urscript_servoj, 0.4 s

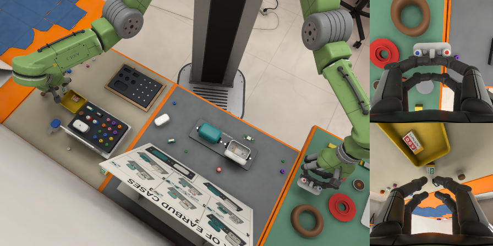R joints 44 24 12 62 108 128 141, 358 -609 55, -36 -26 -90, 58 -81 0, 13, tips 18 -15 147, 18 14 147, -18 14 147, -18 -14 147. L joints 19 3 56 35 42 -97 75, 604 317 64, 28 -13 -95, -42 -91 0, 4, tips 19 11 131, 18 -9 131, -18 -6 130, -18 6 130. Torso joints 778. Base. Camera 760 -78 853, -35 -4 -94, -12 99 0
servoj([0.7593, 0.4134, 0.2155, 1.0866, 1.8908, 2.2288, 2.4556]) # right
rq_move(229) # right
set_thumb([0.018, -0.015, 0.147]) # right
set_index([0.018, 0.014, 0.147]) # right
set_middle([-0.018, 0.014, 0.147]) # right
set_ring([-0.018, -0.014, 0.147]) # right
servoj([0.3281, 0.0452, 0.9818, 0.6166, 0.7384, -1.6996, 1.3151]) # left
rq_move(247) # left
set_thumb([0.019, 0.011, 0.131]) # left
set_index([0.018, -0.009, 0.131]) # left
set_middle([-0.018, -0.006, 0.130]) # left
set_ring([-0.018, 0.006, 0.130]) # left
set_torso([0.778])
set_base([0.000, 0.000, 0.0000])

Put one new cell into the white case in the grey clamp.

servoj([0.7634, 0.4347, 0.1633, 1.0591, 1.9498, 2.1514, 2.5421]) # right
rq_move(228) # right
set_index([0.018, 0.015, 0.147]) # right
set_middle([-0.018, 0.015, 0.147]) # right
set_ring([-0.018, -0.015, 0.147]) # right
rq_move(255) # left
set_thumb([0.019, 0.007, 0.128]) # left
set_index([0.020, -0.002, 0.127]) # left
set_middle([-0.018, -0.003, 0.128]) # left
set_ring([-0.018, 0.003, 0.128]) # left
